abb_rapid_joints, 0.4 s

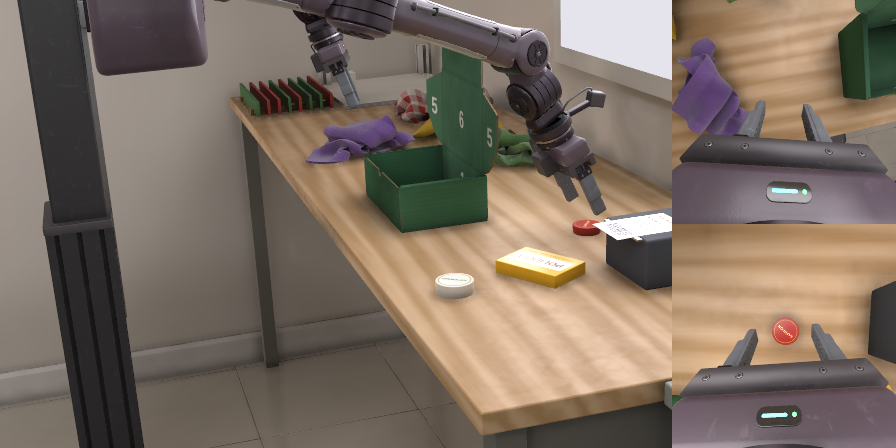R joints 75 35 -99 54 -44 -6 104, 695 -294 57, 42 3 -91, 8 -100 0, 74. L joints 50 68 -58 120 -72 -22 115, 452 243 154, 30 -14 -94, -29 -95 5, 50. Torso joints 840. Base. Camera -52 -1795 585, 20 93 -31, 97 -24 -7
T_ROB_R: MoveAbsJ [75.2,35.3,-99.5,54.1,-43.8,-6.1,104.3], vmax, fine, tool0;
T_ROB_R: g_MoveTo 74.2;
T_ROB_L: MoveAbsJ [49.8,68.5,-57.8,119.8,-72.4,-21.5,114.8], vmax, fine, tool0;
T_ROB_L: g_MoveTo 50.2;
Set_torso [839.8];
Set_base [0.0,0.0,0.0];

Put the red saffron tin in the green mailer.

T_ROB_R: MoveAbsJ [72.0,32.6,-99.6,48.9,-40.8,-4.8,102.4], vmax, fine, tool0;
Set_base [-0.1,0.0,0.0];
